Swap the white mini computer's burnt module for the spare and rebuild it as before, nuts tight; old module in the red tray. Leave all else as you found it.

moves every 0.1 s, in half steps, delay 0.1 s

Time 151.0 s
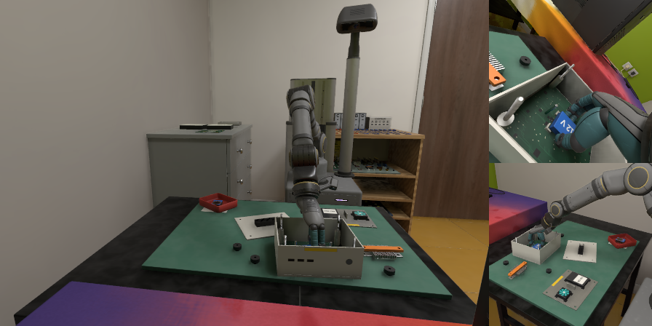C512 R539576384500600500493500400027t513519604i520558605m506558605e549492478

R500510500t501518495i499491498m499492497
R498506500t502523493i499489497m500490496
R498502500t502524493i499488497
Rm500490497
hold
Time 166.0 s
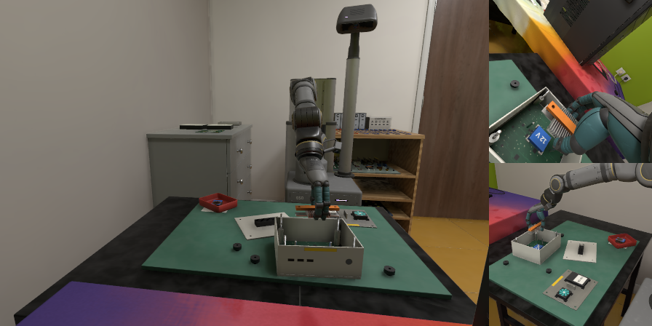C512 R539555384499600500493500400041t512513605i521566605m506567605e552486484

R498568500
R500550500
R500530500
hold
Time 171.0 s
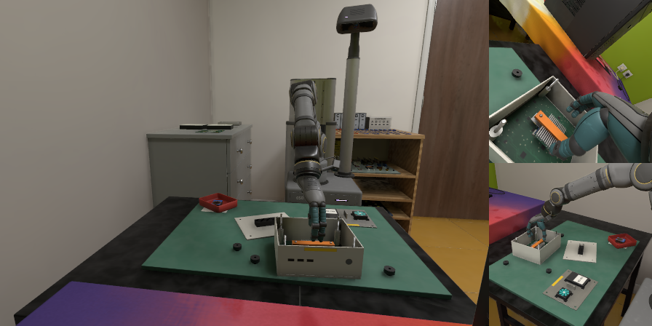C512 R539559384499600500490500401056t513505605i520574606m505574605e554485484

R535426546496540502500
R546458561494548502500
R550480569494552502500
R552492573492554502500
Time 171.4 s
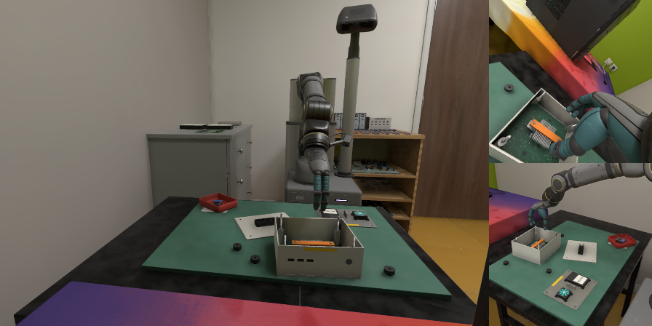C512 R544547391498600498470497405056t513505605i520574606m505574605e564477493

R553498575494554502500
R555498575494554502500
R555498575494554504500
R555498575494556504500
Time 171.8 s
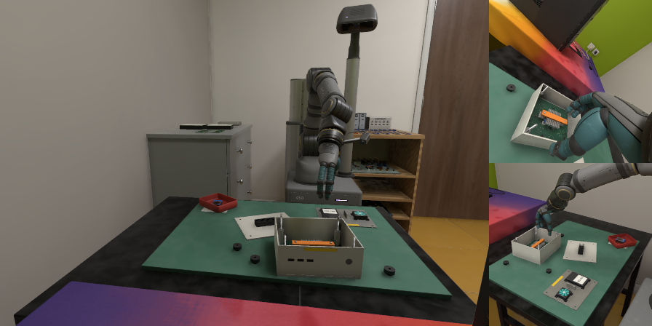C512 R552547402496600495445494417056t513505605i520574606m505574605e572473502

R554498573492556506500
R552500573492556506500
R552502573494554506500
R554504573496554506500
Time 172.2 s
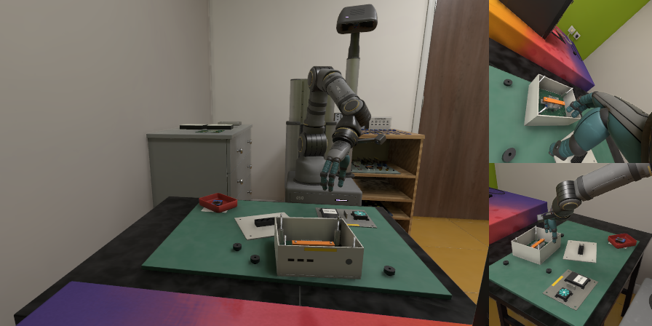C512 R560547414491599493424489436056t513505605i520574606m505574605e574471508

R554510573496554506500
R556516571496554506500
R554524571498554506500
R552532567498554506500
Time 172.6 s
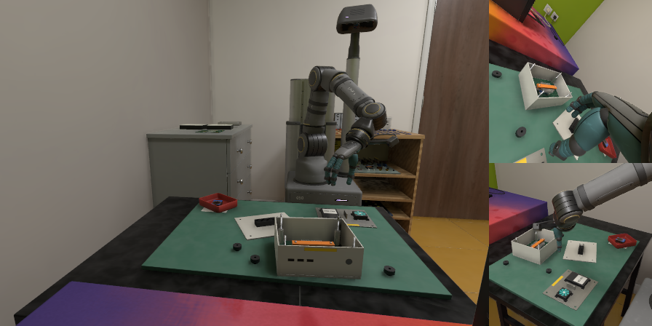C512 R569548425486599494409485460056t513505605i520574606m505574605e576472508

R548542563498554506500
R543552558498554508500
R537564550500554508500
R530576538500554508500
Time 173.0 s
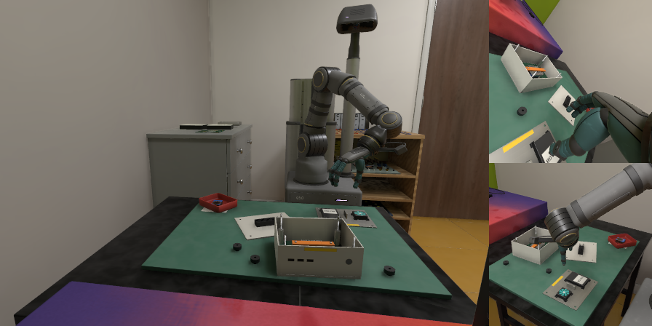C512 R576555435481598497403481488056t513505605i520574606m505574605e581474501

R522582529500552506500
R515578519500540504500
R507564512500526502500
R502542504
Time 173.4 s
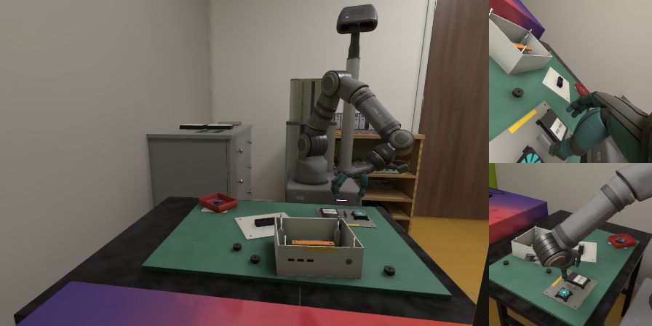C512 R579567439478597503403478513056t513505605i520574606m505574605e585479491

hold
hold
hold
hold
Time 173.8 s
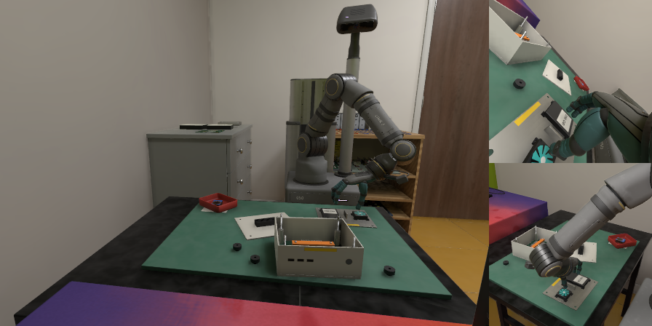C512 R580571440478597503404478516056t513505605i520574606m505574605e586480489

hold
hold
hold
R496498500
hold
hold
R498500500
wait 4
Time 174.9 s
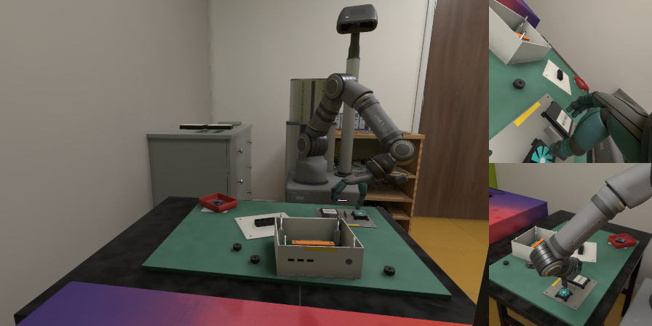C512 R579571440478597503404478516056t513505605i520574606m505574605e586480489

hold
R500500500502500500500t500504500i500497500m500494500
R502502500t500510500i500491500m500489500
R502504500t500511500i500490500m500488500
R502506500t500510500i500490500m500488500
R500510500t500510500i500488500m500488500
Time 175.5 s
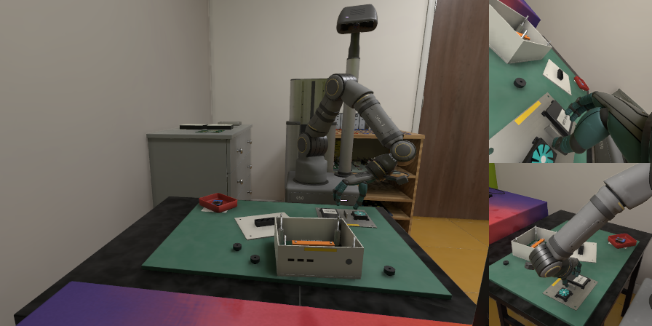C512 R580571440478597504404478516034t513515605i520564606m505561606e586481488

R500512500t500510500i500493500m500494500
R498514500t500504499i500492499m500495499
R498514500t500505499
R498516500i499496499m500497499
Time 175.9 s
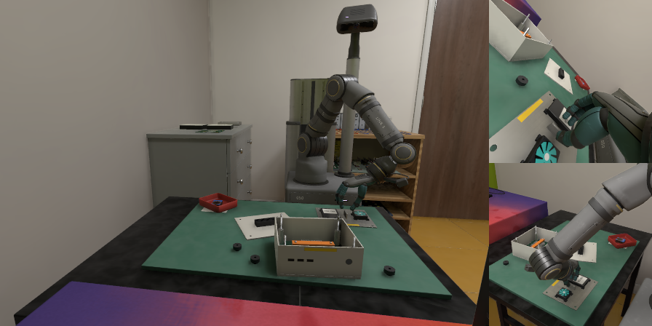C512 R580573440478597504404477516017t513524604i520554605m505553605e587481487

R498516500t499500500i500499500m500499500
R498516500t500501500i500499500m500499500
R498514500t501509498i499495499m500496499
R498512500t500501500i500499500m501500500
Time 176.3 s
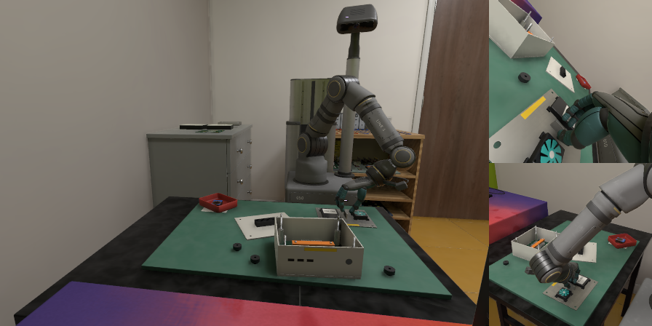C512 R580576440478597504404478516011t513527604i520551605m505551605e587482486

R500510500i500501501m500502501
R500508498
Ri500502500
hold
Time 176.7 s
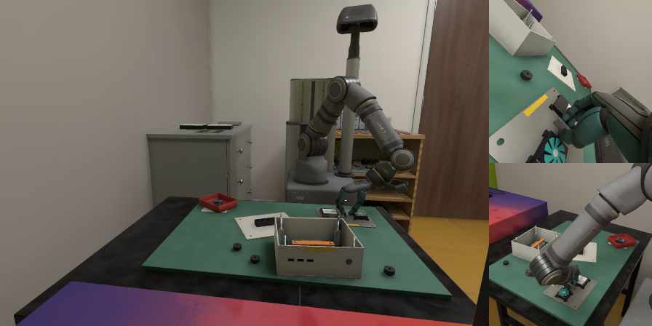C512 R580577440478597504404477516013t513527604i520552606m505552605e588483485

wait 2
R498502500t500501501i500498500m500497500
Rt500503501i500496500m500495500
Rt500504500i500495500m500494499
Rt500506500i500495500m500494500
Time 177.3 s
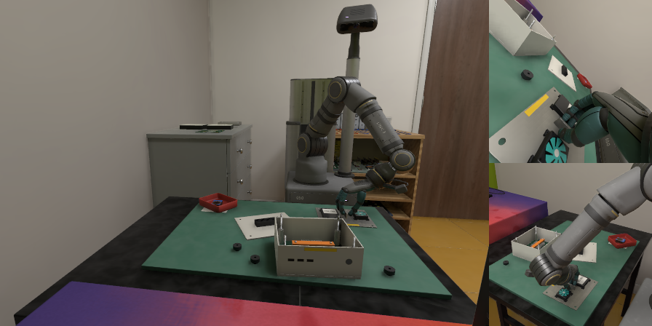C512 R580578440478597504404478516009t513528605i520550605m505549606e588483485

Rt500506500i500495500m500495500
R500500500t500505500i500495500m500500499
Rt500502499i500498500m500498499
Rt502521490i497490495m499489494
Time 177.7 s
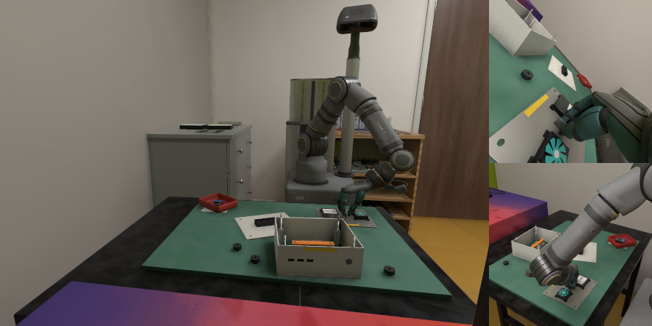C512 R580577440478597504404478516001t513533605i521546606m505547606e588483485

Rt506537476i495481489m498479488
Rt509545462i494475484m498474482
Rm498475481
Rt509543463i494475484
hold
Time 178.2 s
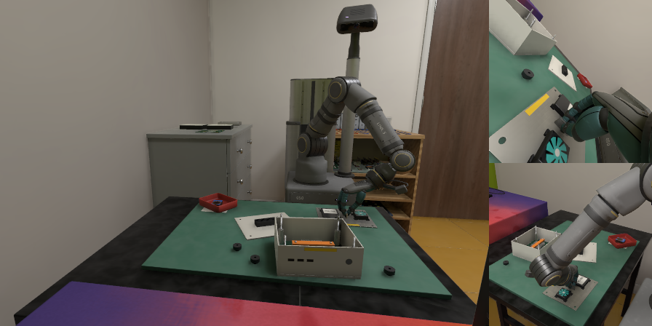C512 R580578440478597504404478516000t513536603i520545605m505545605e588483485

R498494500t508542464
R498488500
R498480500
R498474500
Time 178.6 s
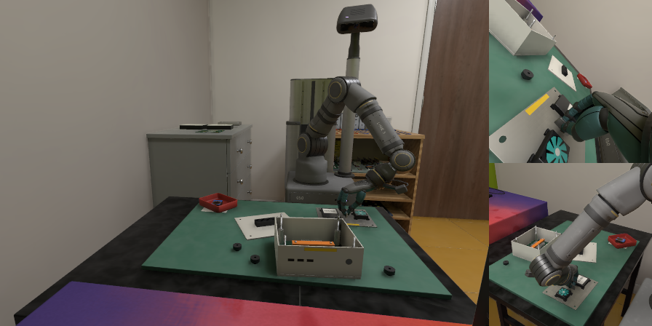C512 R580577440478597504404478516000t513536603i520545605m505545605e588483486

R498474500
R498476500
hold
R500490500
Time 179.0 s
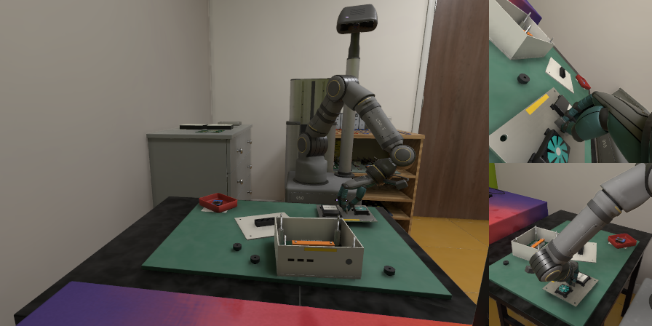C512 R580573440478597504404478516000t513536603i520545605m505545605e587481487

hold
hold
hold
R498490498
R496482498
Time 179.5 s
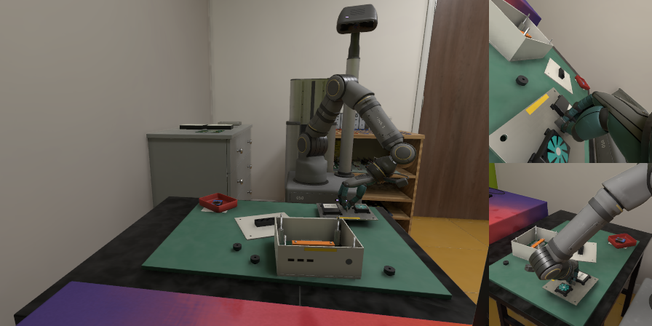C512 R580573440478597504404478516000t513536603i520545605m505545605e587481488

R494464492500498502500
R487448487
R476434469
R465428452502496502500
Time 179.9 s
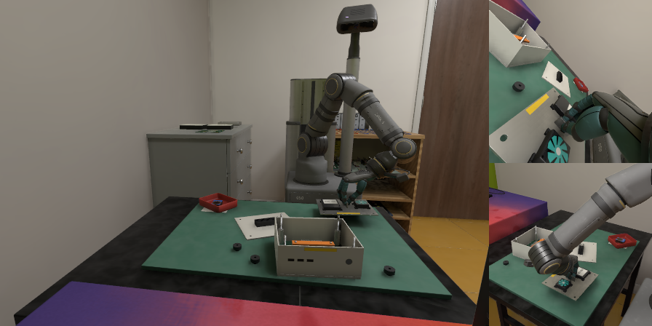C512 R579566438477597504404477515000t513536603i520545605m505545605e585479490

R452432435
R443440421502496502500
R437452414502496504500
R433462410500494504500
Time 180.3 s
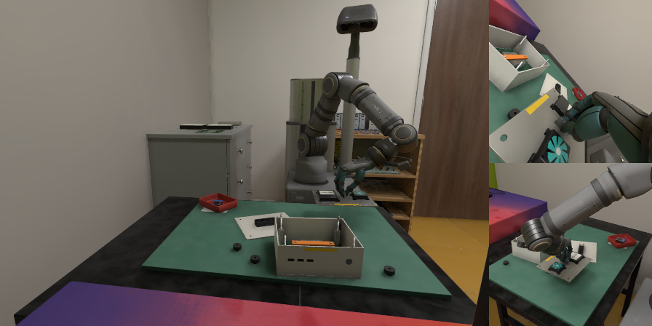C512 R571557427477597505404476513000t513536603i520545605m505545605e583480488

R430470408500494504500
R430476406t508542466m497474481
R428482404500496502500
R430486404502494502500
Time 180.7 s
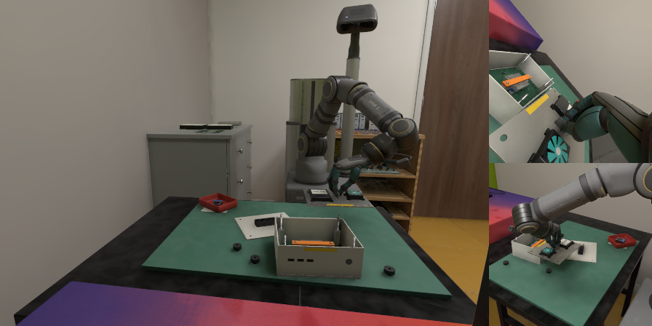C512 R561553413475597505404475511000t513536603i520545605m505545605e582484481

R428490404500494504500
R428492404500494504500
R430496404500494504500
R432498408
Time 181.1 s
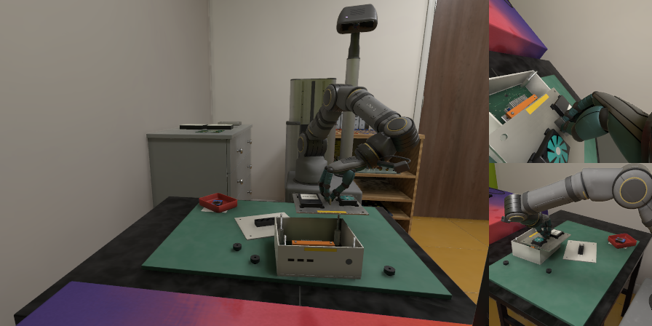C512 R550551398473596505404473508000t513536603i520545605m505545605e579493472

R439504417500496502500
R450510431500496502500
R465516452
R478518469
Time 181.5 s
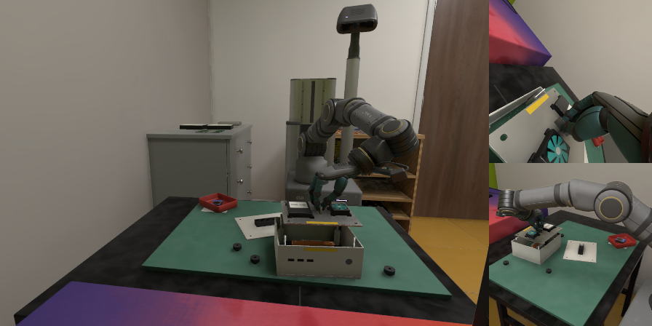C512 R542553387472596506404472506000t513536603i520545605m505545605e577505463

hold
hold
hold
hold
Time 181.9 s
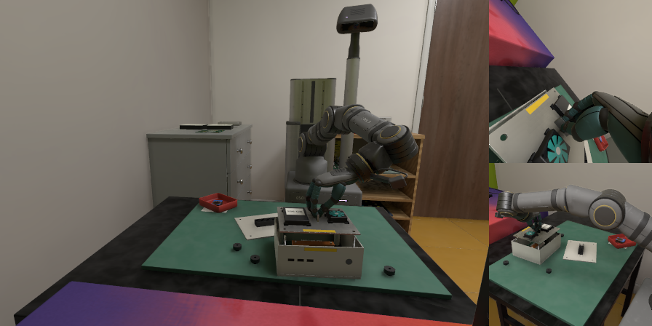C512 R540554385472596505404472505000t513536603i520545605m505545605e576508462

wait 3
R500500498
R500504496498498500500
R500508496
R500512496
R500514498
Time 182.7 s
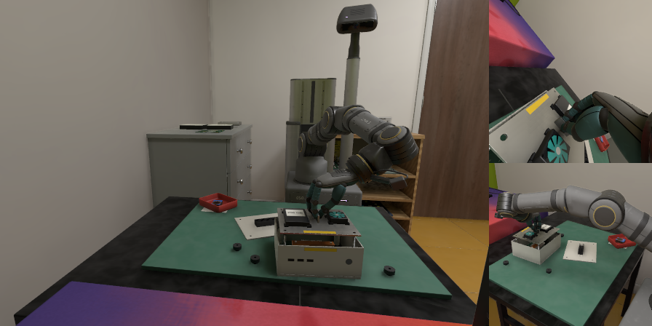C512 R540555384472596504404472505000t513536603i520545605m505545605e576508461

R500514500
R500512500
R500508502
R498504500t507541467m497474480
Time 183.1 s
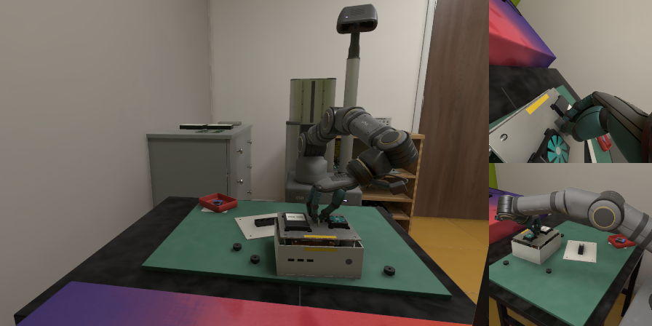C512 R541558384472596504404472505000t513536603i520545605m505545605e576509461

hold
R498500500
hold
hold
hold
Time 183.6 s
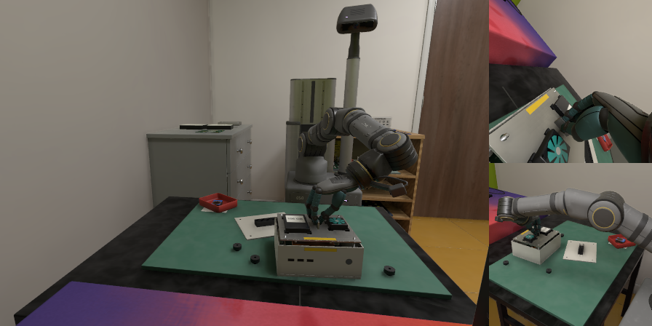C512 R540559384472596504404472505000t513536603i520545605m505545605e576509461

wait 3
R500504502
R500514502
R500528502
R498538500
R498538500
